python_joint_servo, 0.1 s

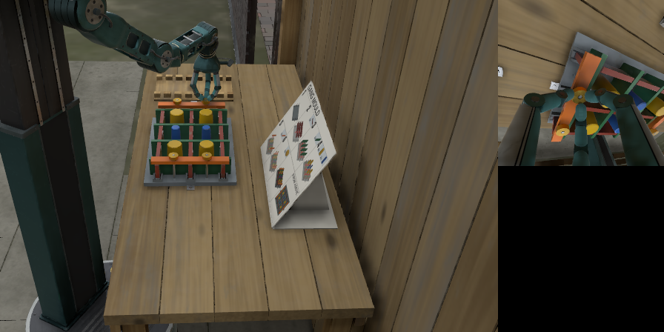R joints -84 45 49 13 -71 151, 131 537 115, 8 -23 -97, 35 -90 24, 19, tips 0 -22 152, 14 8 150, -13 8 150. Torso joints 758. Base. Camera 973 -993 1054, -32 75 -58, 90 42 5
arm.servo_j([-1.462, 0.777, 0.864, 0.219, -1.242, 2.637])
arm.gripper.move(0.019)
arm.move_thumb(0.000, -0.022, 0.152)
arm.move_index(0.014, 0.008, 0.150)
arm.move_middle(-0.013, 0.008, 0.150)
torso.move(0.758)
base.move(0.000, 0.000, 0.000)

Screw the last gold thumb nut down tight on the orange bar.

arm.servo_j([-1.462, 0.781, 0.858, 0.221, -1.239, 2.633])
arm.gripper.move(0.024)
arm.move_thumb(0.000, -0.025, 0.152)
arm.move_index(0.017, 0.009, 0.150)
arm.move_middle(-0.016, 0.010, 0.150)
